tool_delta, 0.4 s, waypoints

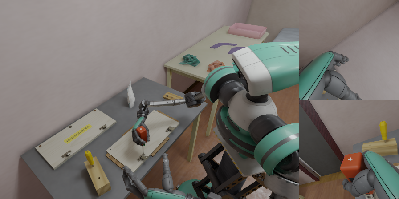R -45 787 646, 48 49 -73, -83 -1 -55, 11, tips 14 31 123, 21 58 124, 4 55 123, -12 69 121, -28 72 109. L -22 462 297, -35 -8 93, 94 -1 35, 96, tips 15 12 123, 21 -106 124, 4 -106 125, -13 -107 122, -28 -104 102. Base. Camera 970, -2 61 79, 100 3 0

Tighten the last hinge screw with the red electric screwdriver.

R506503498500499500489t501512497i500498500m500501500r500497499l501498500 L500500500500500500500 B501500500
